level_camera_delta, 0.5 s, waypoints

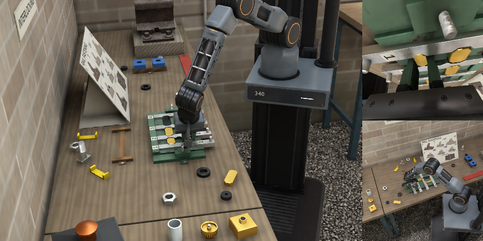R -14 835 1377, -6 93 37, -99 -1 -14, 19. Base. Camera 874, -2 49 87, 100 4 0

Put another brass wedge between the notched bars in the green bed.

R500501500500502499515 B500500500
